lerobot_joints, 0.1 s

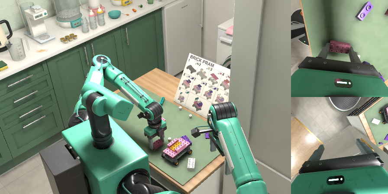R joints 134 65 -92 125 -52 108 -96, 364 -292 352, 0 0 -100, 30 96 0, 110. L joints 106 52 -121 132 85 -69 -5, 416 216 27, 1 -1 -100, 99 12 1, 62. Torso joints 644. Base. Camera -309 -966 1314, 41 70 -58, 83 -55 -8
{"right_j1.pos": 133.5, "right_j2.pos": 64.9, "right_j3.pos": -92.1, "right_j4.pos": 125.3, "right_j5.pos": -52.2, "right_j6.pos": 108.4, "right_j7.pos": -96.4, "right_grip.pos": 100, "left_j1.pos": 106.0, "left_j2.pos": 52.0, "left_j3.pos": -121.0, "left_j4.pos": 132.1, "left_j5.pos": 84.6, "left_j6.pos": -69.3, "left_j7.pos": -4.6, "left_grip.pos": 57, "t1.pos": 643.5, "forward.pos": 0.0, "left.pos": 0.0, "turn_left.pos": 0.0}

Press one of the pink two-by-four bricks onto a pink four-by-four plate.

{"right_j1.pos": 133.5, "right_j2.pos": 64.9, "right_j3.pos": -92.1, "right_j4.pos": 125.3, "right_j5.pos": -52.2, "right_j6.pos": 108.5, "right_j7.pos": -96.4, "right_grip.pos": 100, "left_j1.pos": 106.4, "left_j2.pos": 52.1, "left_j3.pos": -120.7, "left_j4.pos": 132.2, "left_j5.pos": 85.2, "left_j6.pos": -69.7, "left_j7.pos": -5.0, "left_grip.pos": 48, "t1.pos": 643.5, "forward.pos": 0.0, "left.pos": -0.1, "turn_left.pos": 0.0}
